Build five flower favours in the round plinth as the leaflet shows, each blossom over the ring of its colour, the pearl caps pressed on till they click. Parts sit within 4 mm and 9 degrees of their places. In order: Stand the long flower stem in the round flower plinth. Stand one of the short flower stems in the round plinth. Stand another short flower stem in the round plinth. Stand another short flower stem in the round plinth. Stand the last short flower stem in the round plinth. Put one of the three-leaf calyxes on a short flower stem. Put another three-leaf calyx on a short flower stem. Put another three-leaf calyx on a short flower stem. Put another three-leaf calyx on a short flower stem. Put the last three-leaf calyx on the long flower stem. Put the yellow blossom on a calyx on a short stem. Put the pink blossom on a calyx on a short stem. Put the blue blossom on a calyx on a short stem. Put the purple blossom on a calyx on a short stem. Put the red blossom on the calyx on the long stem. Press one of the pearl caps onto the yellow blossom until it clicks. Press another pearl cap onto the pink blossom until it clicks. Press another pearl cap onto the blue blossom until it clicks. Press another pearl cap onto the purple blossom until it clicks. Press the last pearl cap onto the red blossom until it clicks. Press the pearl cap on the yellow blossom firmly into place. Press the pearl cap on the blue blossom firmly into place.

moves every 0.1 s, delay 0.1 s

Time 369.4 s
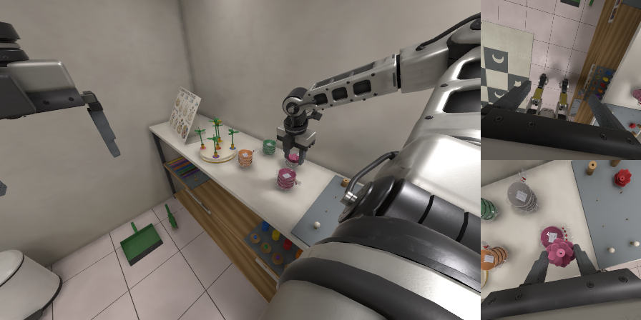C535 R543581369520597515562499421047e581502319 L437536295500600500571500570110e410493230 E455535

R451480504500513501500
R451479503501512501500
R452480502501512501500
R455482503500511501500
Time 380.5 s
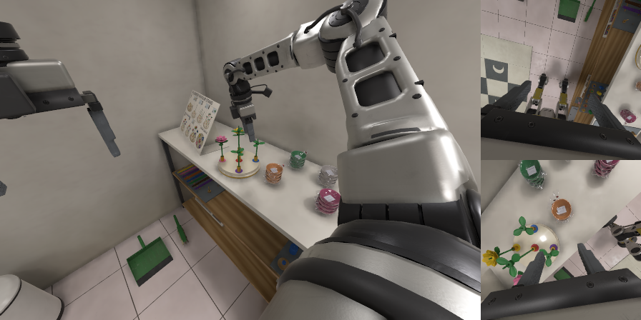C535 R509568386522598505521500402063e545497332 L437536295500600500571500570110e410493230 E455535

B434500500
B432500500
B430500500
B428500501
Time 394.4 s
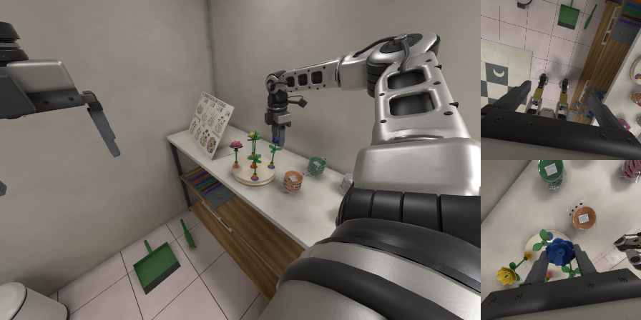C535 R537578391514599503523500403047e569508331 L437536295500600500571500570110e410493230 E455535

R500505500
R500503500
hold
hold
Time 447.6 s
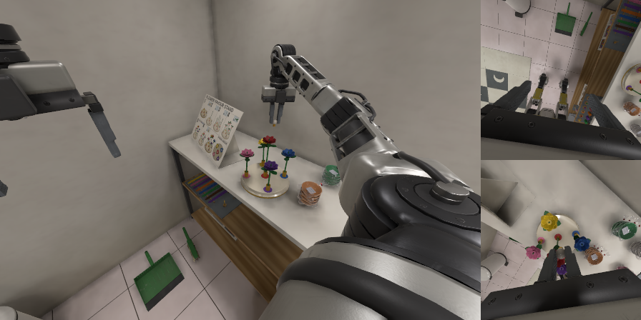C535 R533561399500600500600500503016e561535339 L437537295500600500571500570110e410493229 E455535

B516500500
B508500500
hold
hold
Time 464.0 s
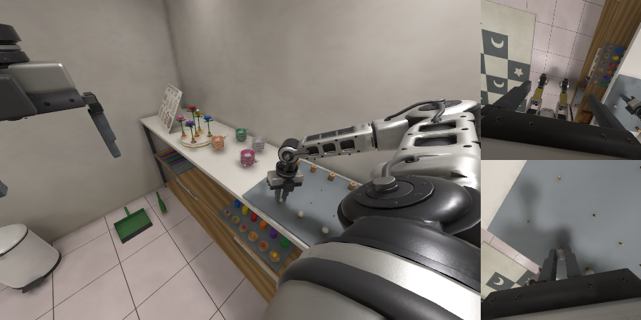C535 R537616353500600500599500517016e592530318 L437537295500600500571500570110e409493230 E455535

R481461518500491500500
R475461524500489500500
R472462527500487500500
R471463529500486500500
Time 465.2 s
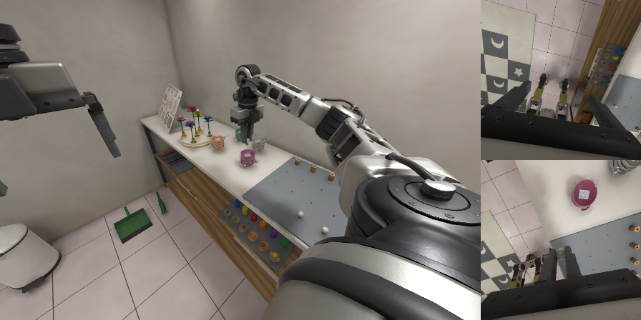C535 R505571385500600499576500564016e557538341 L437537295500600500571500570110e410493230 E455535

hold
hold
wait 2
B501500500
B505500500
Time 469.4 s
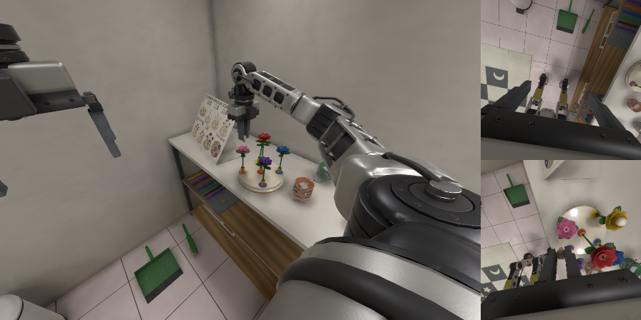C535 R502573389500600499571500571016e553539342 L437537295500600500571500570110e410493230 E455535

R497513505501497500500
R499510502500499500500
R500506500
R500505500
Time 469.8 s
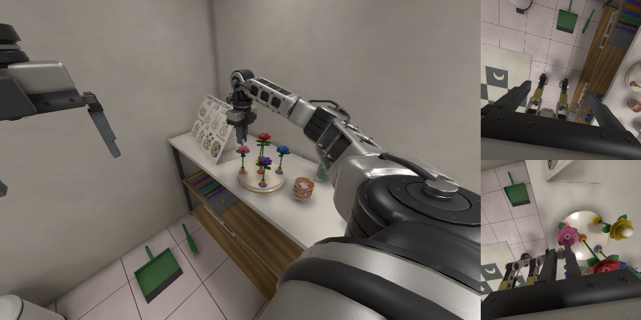C535 R502577390500600500569500572016e552540342 L437537295500600500571500570110e409493230 E455535

R500503500
R500502500
hold
hold
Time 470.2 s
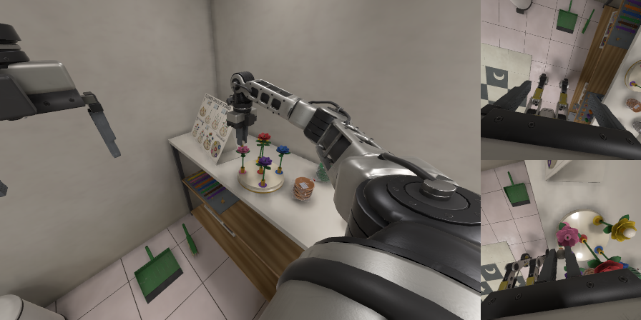C535 R501578390500600500569500572016e552540342 L437537295500600500571500570110e409493230 E455535

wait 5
R501500500
hold
hold
hold
R501500506
R502501513
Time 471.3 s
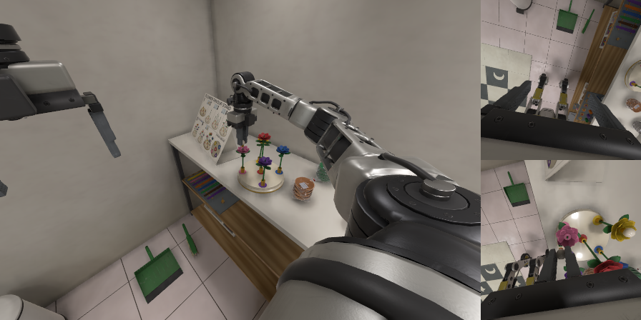C535 R502578390500600500569500572016e552540342 L437537295500600500571500570110e409493230 E455535

R502505513
R501508510
R501508506
R500506502
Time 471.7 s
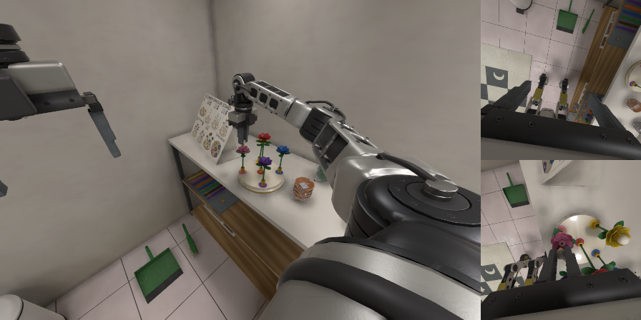C535 R503580395500600500569500572016e549541342 L437537295500600500571500570110e409493230 E455535

R500505500
R500504499
R500504500
R500505500
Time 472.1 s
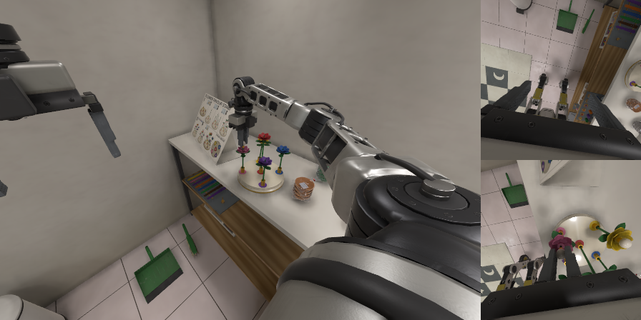C535 R503583395500600500569500572016e549541342 L437537295500600500571500570110e409493230 E455535

R499507500
R499508501
R500509500
R500508500
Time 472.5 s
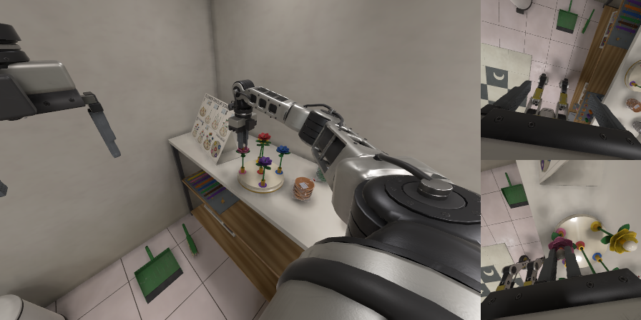C535 R502585396500600500569500572016e549542342 L437537295500600500571500570110e409493230 E455535

R500509500
R500507500
R501504500
R501501501
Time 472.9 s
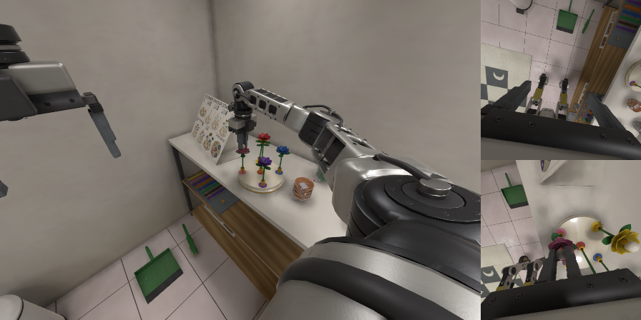C535 R502586396500600500569500572016e549542342 L437537295500600500571500570110e409493230 E455535

R500497501
R500494500
R500494499
hold
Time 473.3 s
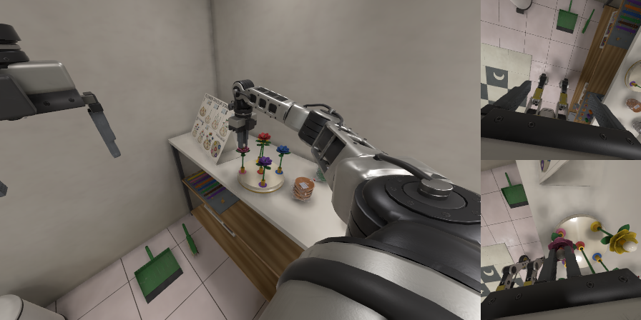C535 R502584395500600500569500572016e549542342 L437537295500600500571500570110e409493230 E455535

hold
hold
hold
R500502501501500500500
R499505502502500500500
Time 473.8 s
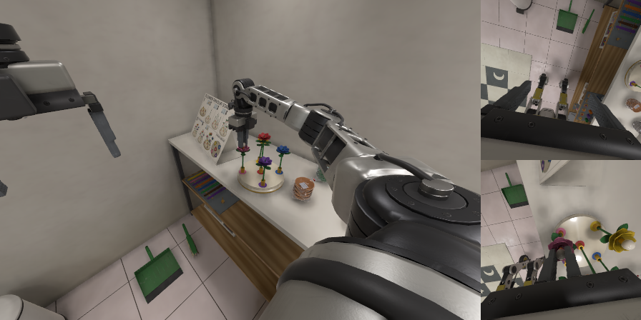C535 R502584396500600501569500572016e549542342 L437537295500600500571500570110e409493230 E455535

hold
R500502501
hold
R500501500501500500518
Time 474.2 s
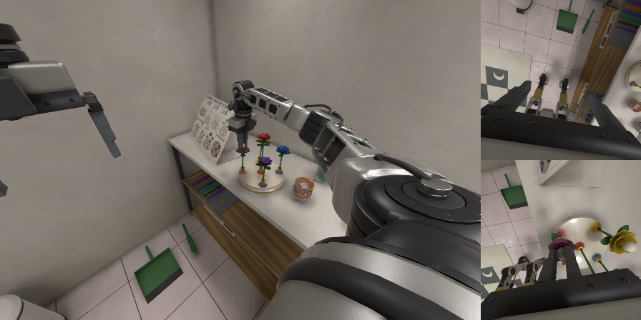C535 R502585396500600501569499572016e549542342 L437537295500600500571500570110e409493230 E455535

hold
hold
hold
R500498500
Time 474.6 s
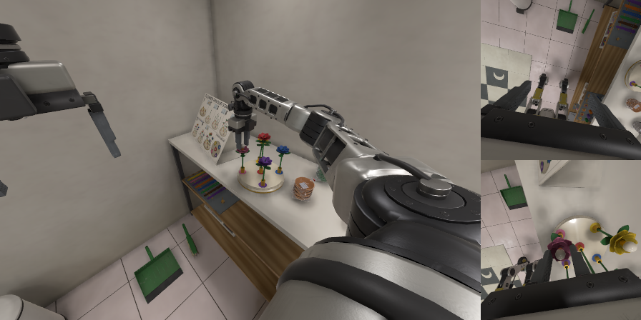C535 R502585396500600502569499572034e550542342 L437537295500600500571500570110e409493230 E455535

R500490500
R501480499
R507470492500503500500
R513463484500507500500
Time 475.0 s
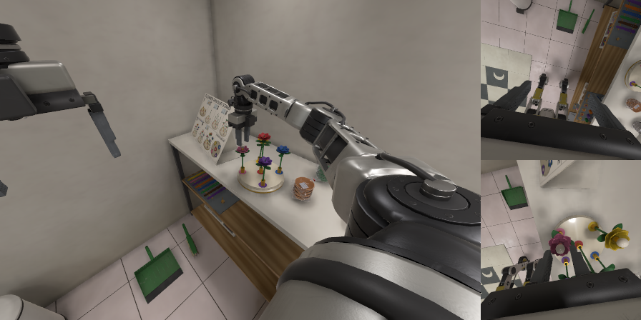C535 R503577394500600502571499571034e551540342 L437537295500600500571500570110e410493229 E455535

R517462479499509500500
R518467478499510500500
R514475483499508500500
R510484488499505500500e512491496 Le500500500
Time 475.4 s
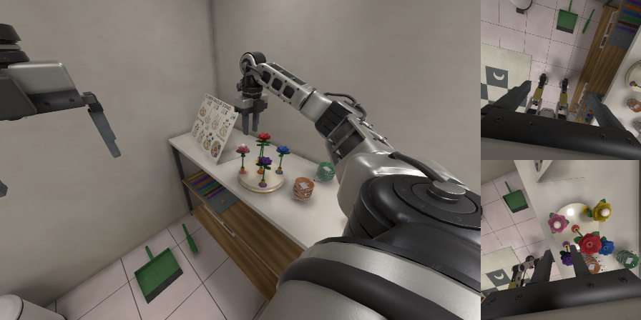C535 R510563386500600502579499561034e559536340 L437537295500600500571500570110e409493230 E455535

R505492494e508492497
R502498498500501500500
hold
hold
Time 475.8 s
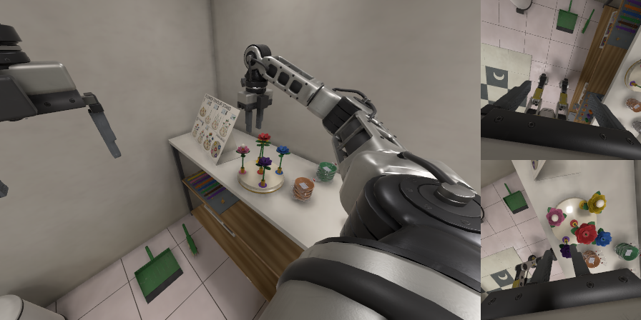C535 R512561384500600502581499559034e562534339 L437537295500600500571500570110e409493230 E455535

B499500500
B496500500
B490500500
B482500500
B474500500
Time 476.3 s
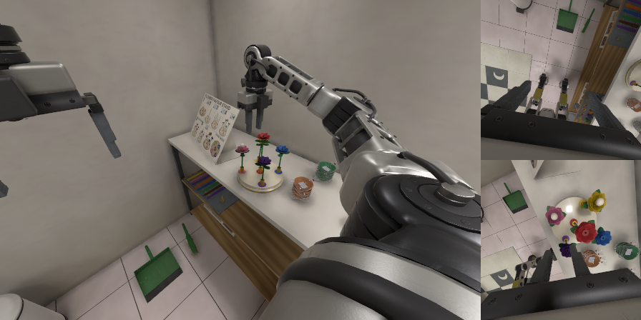C535 R512561384500600502581499559034e563534338 L437537295500600500571500570110e411493228 E455535

B467500499
B461500499
B456500500
B450500500
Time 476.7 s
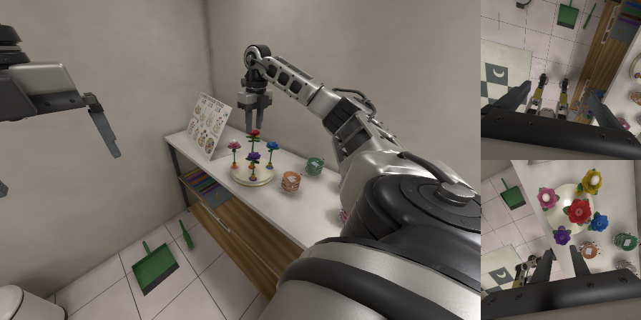C535 R512561384500600502581499559034e563534337 L437537295500600500571500570110e411493228 E455535

B445500499
B441500499
B437500499
B434500499
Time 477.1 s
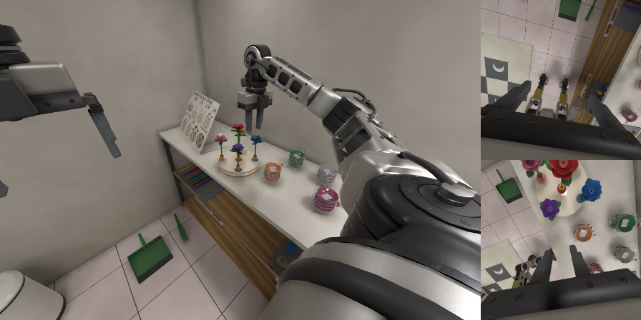C535 R512561384500600502581499559034e564534336 L437537295500600500571500570110e412493227 E455535

B432500499
B430500499
B429500499
B430500499
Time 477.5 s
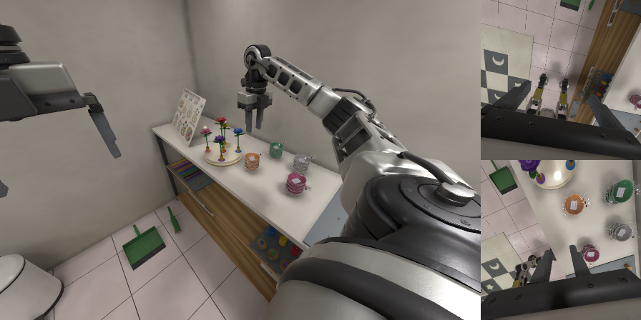C535 R512561384500600502581499559034e564534336 L437537295500600500571500570110e412493227 E455535

B431500500
B433500500
B435500499
B438500499
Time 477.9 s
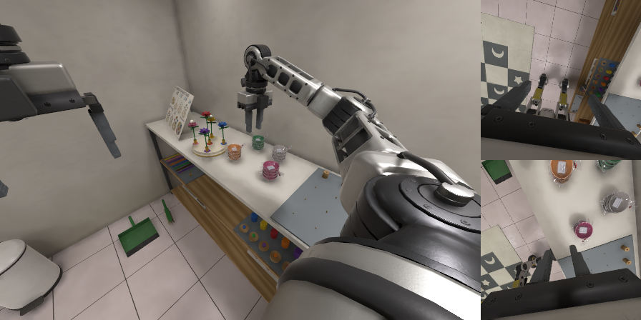C535 R512561384500600502581499559034e564534337 L437537295500600500571500570110e412493227 E455535

B442500499
R499500500 B447500499
B452500499
B458500500
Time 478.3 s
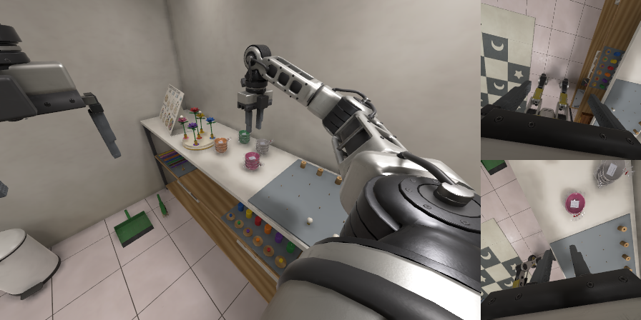C535 R512561384500600502581499559034e563534337 L437537295500600500571500570110e411493228 E455535

B464500500
B470500500
B477500499
B485500500
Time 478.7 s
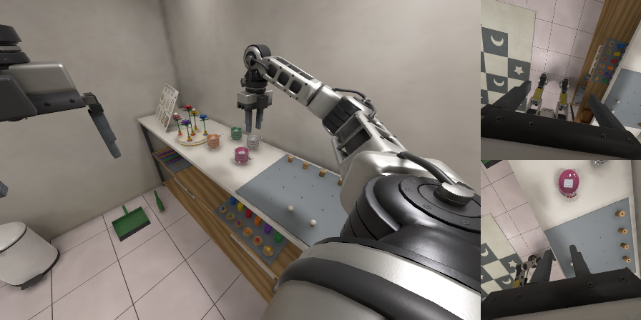C535 R512561384500600502581499559034e562534339 L437537295500600500571500570110e410493229 E455535

B492500500
hold
hold
hold
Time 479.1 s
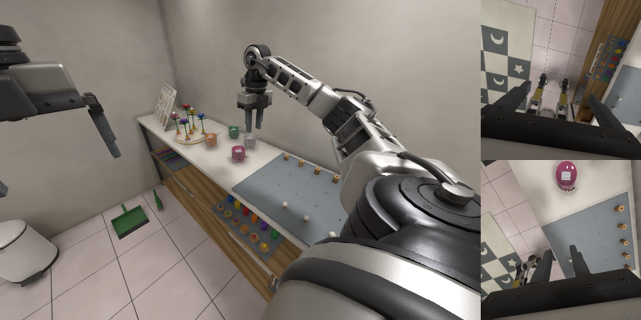C535 R512561384500600502581499559034e561534339 L437537295500600500571500570110e409493230 E455535

hold
hold
R505507493500502500500
R512516486500505500500
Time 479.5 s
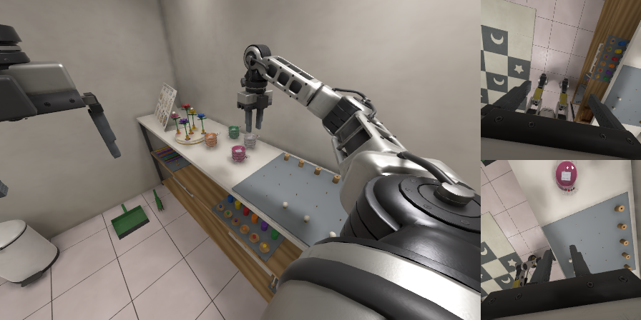C535 R512562383500600502581499558034e563535338 L437537295500600500571500570110e410493230 E455535

R519524479500508500500
R523530473499509500500
R525534469499510500500
R526535469499511501500
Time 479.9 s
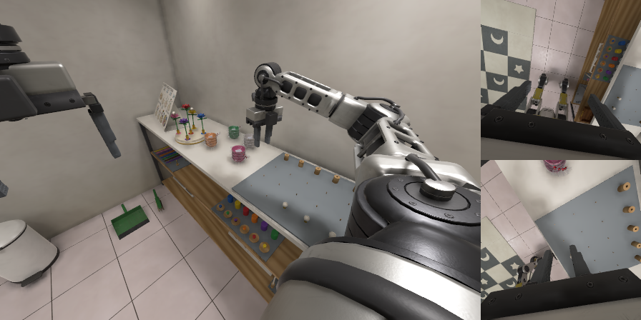C535 R522575372500600502588499547034e579536330 L437537295500600500571500570110e409493230 E455535

R526534469499511501500
R525534470499511500500
R523534472499510500500
R522533474499509500500
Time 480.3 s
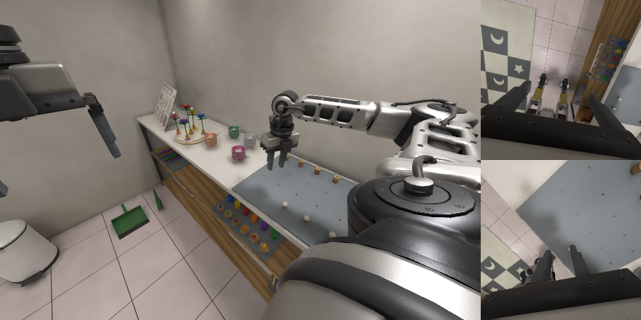C535 R533590358500600501595500531034e592531318 L437537295500600500571500570110e409493230 E455535

R520533476499508500500
R517532479500507500500
R512529486500505500500e508498490
R507524492
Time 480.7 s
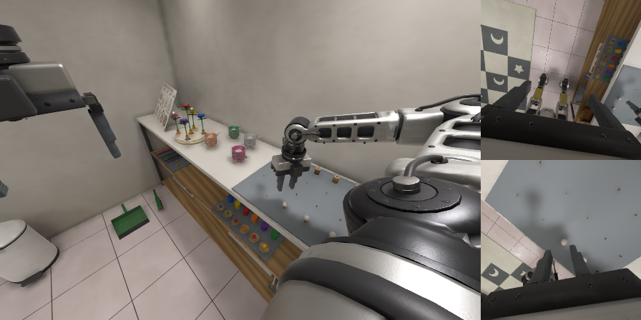C535 R540604349500600500598500521034e597528311 L437537295500600500571500570110e409493230 E455535

R503517497500501500500
R501512499
R500507500
R500505500
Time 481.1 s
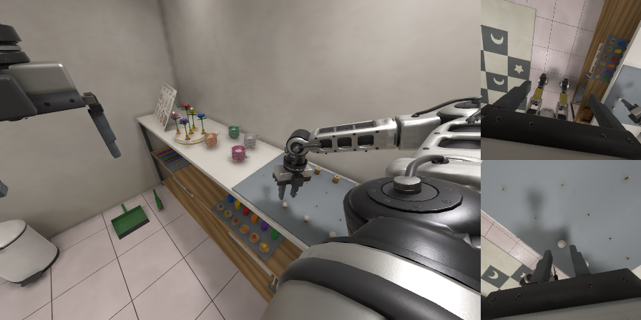C535 R541610349500600500598500520034e597528312 L437537295500600500571500570110e409493230 E455535

R500503500
hold
hold
R500500500
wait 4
R499500501
hold
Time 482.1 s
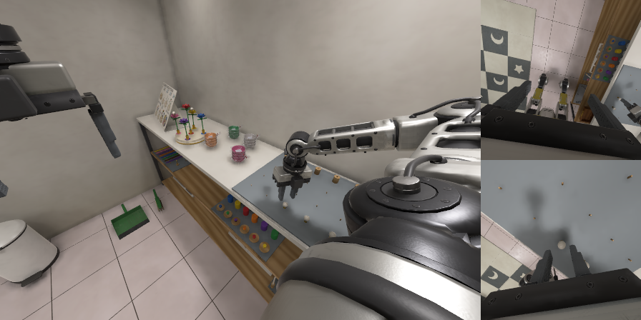C535 R541611349500600500598500520034e597529312 L437537295500600500571500570110e409493230 E455535

hold
hold
R501505499500503500500
R502511499500506500500
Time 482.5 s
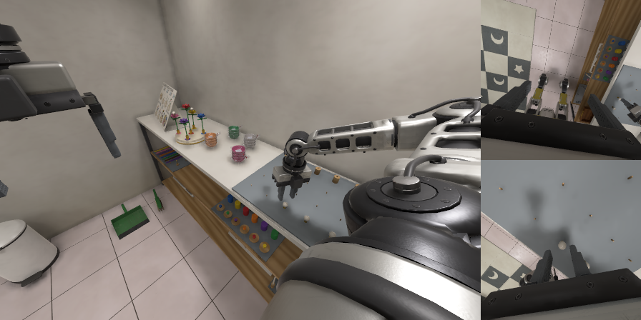C535 R541612349500600500598500518034e596529313 L437537295500600500571500570110e409493230 E455535

R502515499500506500500
R501516500500504500500
R500516500
R500513500500501500500
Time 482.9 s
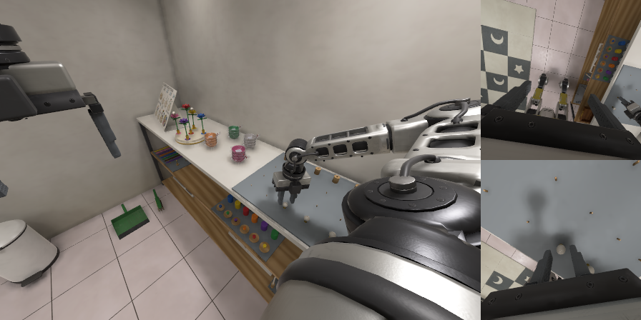C535 R541619349500600500599500512034e595530315 L437537295500600500571500570110e409493230 E455535

R500508500
R500504500
hold
hold
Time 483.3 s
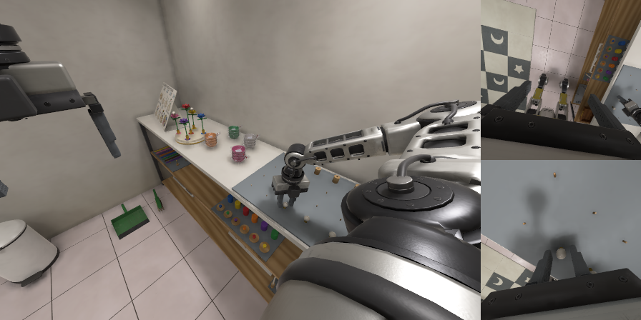C535 R541621348500600500599500512034e594530316 L437537295500600500571500570110e409493230 E455535

R500500500500500501466
hold
R500500500500500500500
hold
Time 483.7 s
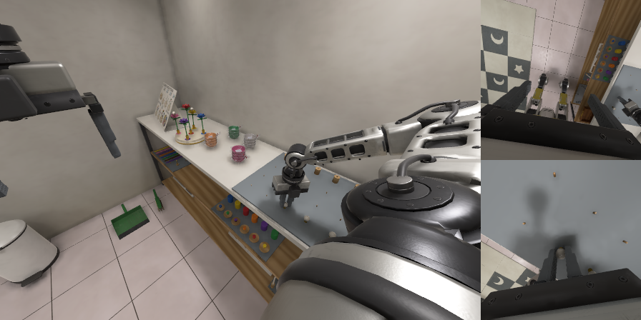C535 R541621348500600500599500512017e595530315 L437537295500600500571500570110e409493230 E455535

R500498500
R500490500
R500481502500499500500
R499472511500496500500
R498465522500493500500
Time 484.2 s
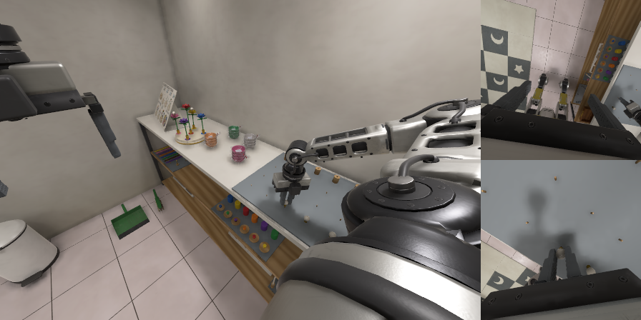C535 R541615349500600500599500513016e596529314 L437537295500600500571500570110e409493230 E455535

R498464530500490500500
R497466534500488500500
R497468536500488500500
R497469537500488499500
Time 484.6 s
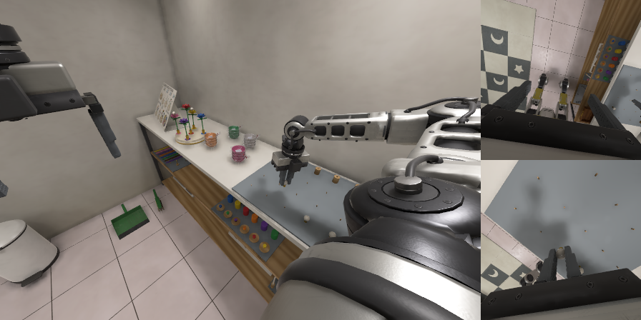C535 R540599363499600500596501529016e593531317 L437537295500600500571500570110e409493230 E455535

R497469538500487499500
R497470539500487500500
R497470538500487500500
R497470538501487500500
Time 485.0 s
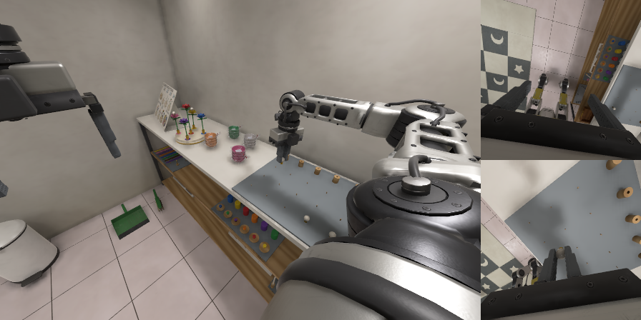C535 R539586380499600499588501547016e584535326 L437537295500600500571500570110e409493230 E455535

R497471537501488500500
R497473534501489499500
R498479526501491499500e474496516
R499486517501494499500
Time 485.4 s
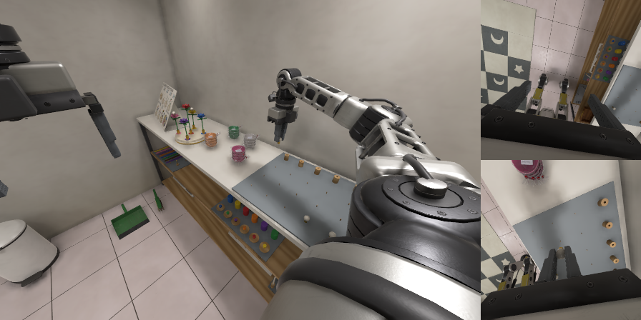C535 R538573395499600499579501562016e571536335 L437537295500600500571500570110e409493229 E455535

R500494509
R500499503
hold
hold
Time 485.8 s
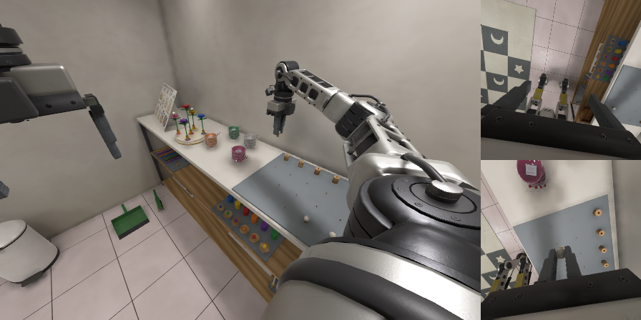C535 R538571398500600500576500564016e569536336 L437537295500600500571500570110e409493230 E455535

B502500500
B508500500
B515500500
B523500500
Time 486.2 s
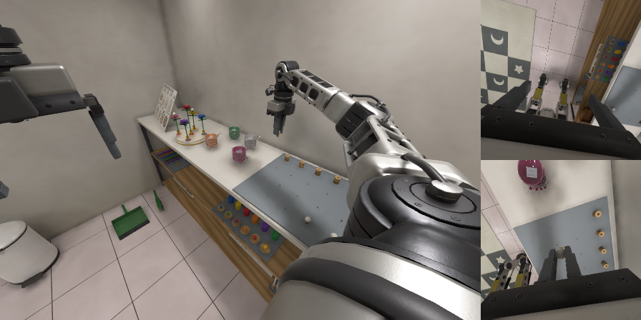C535 R538571398500600500577500564016e569536336 L437537295500600500571500570110e409493230 E455535

B530500500
B538500500
B544500499
B550500499
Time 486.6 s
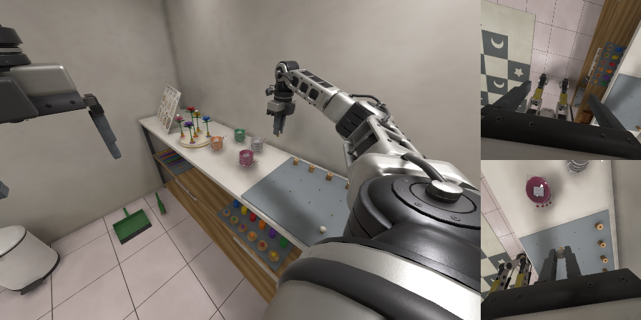C535 R538571398500600500577500564016e569536336 L437537295500600500571500570110e409493230 E455535

B555500500
B559500500
B563500500
B566500499
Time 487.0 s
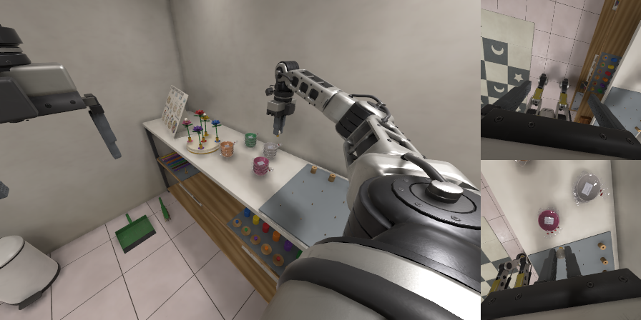C535 R538571398500600500577500564016e569536336 L437537295500600500571500570110e409493230 E455535

B569500499
B570500499
B570500500
B569500500
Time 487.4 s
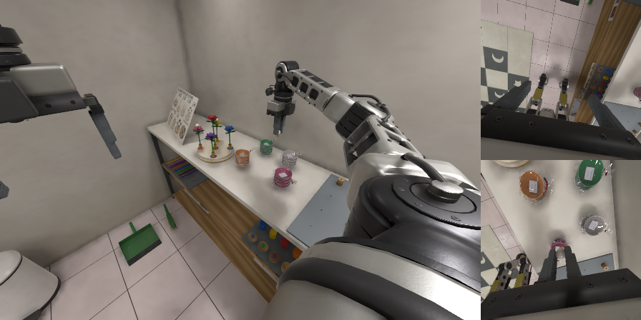C535 R538571398500600500577500564016e569536336 L437537295500600500571500570110e409493229 E455535

B568500500
B566500499
B563500499
B559500500
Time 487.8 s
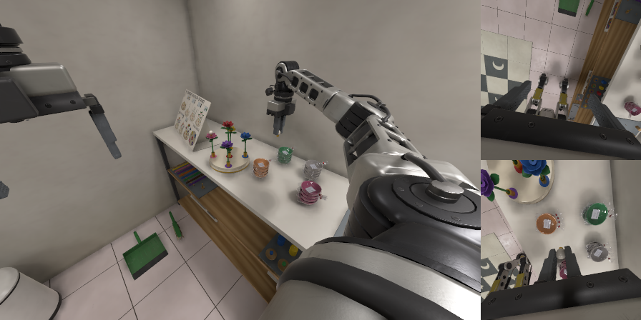C535 R538571398500600500577500564016e569536336 L437537295500600500571500570110e409493229 E455535

B554500500
B548500500
B542500499
B536500499
